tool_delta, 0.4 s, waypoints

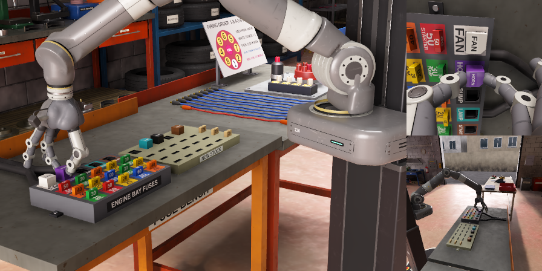R -353 513 1450, -4 100 2, -84 -4 54, 21, tips 0 -22 174, 30 95 176, 0 22 177, -30 95 176. Base. Camera 563, 0 29 96, 100 2 0

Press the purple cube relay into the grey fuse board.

R500496518501500500485t500534483i500501500m500448468r500500500 B500500500
